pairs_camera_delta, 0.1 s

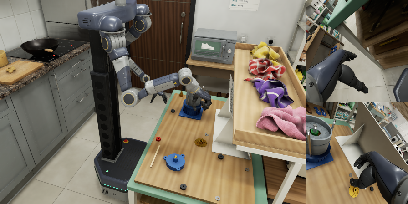R 262 32 1241, -1 85 52, 97 -11 21, 39, tips 15 17 124, 24 70 126, 6 71 125, -10 40 66, -21 39 59. L 46 1 1857, -2 85 53, -100 -2 0, 96, tips 15 12 123, 21 -106 124, 4 -106 125, -13 -107 122, -28 -104 102. Base. Camera 1655, 2 -85 -53

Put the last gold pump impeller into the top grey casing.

R: position x=+1 y=+54 z=-15 rotation rx=+0.0 ry=+0.4 rz=+0.3 grip=-5 thumb thumb_x=+0 thumb_y=+0 thumb_z=-1 index index_x=+0 index_y=-3 index_z=+0 middle middle_x=+0 middle_y=-2 middle_z=+0 little little_x=-1 little_y=+0 little_z=+0 | L: position x=+0 y=+0 z=+0
